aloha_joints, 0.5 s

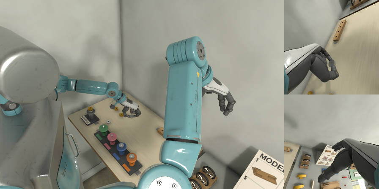R joints 102 6 -55 75 51 -108 53, 552 -30 1295, 0 0 -100, 100 0 0, 96, tips 15 -12 123, 21 106 124, 4 106 125. L joints -9 60 -1 100 55 -44 3, 416 452 861, 0 1 -100, -99 13 0, 10, tips 18 -29 106, 18 -64 108, 7 -44 66. Torso joints 372. Base. Camera 261 -415 1670, 19 79 -59, 98 -22 3
[-0.151, 1.040, -0.023, 1.750, 0.962, -0.770, 0.051, 0.10, 0.018, -0.029, 0.106, 0.018, -0.064, 0.108, 0.007, -0.044, 0.066, 1.780, 0.101, -0.961, 1.304, 0.896, -1.890, 0.928, 1.00, 0.015, -0.012, 0.123, 0.021, 0.106, 0.124, 0.004, 0.106, 0.125, 0.372, 0.000, 0.000, 0.000]

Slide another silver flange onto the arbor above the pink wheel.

[-0.552, 0.985, 0.210, 2.190, 0.768, -0.845, 0.219, 0.00, 0.018, -0.033, 0.104, 0.019, -0.057, 0.105, 0.007, -0.045, 0.063, 1.781, 0.100, -0.961, 1.304, 0.896, -1.890, 0.928, 1.00, 0.015, -0.012, 0.123, 0.021, 0.106, 0.124, 0.004, 0.106, 0.125, 0.371, 0.000, 0.000, 0.000]
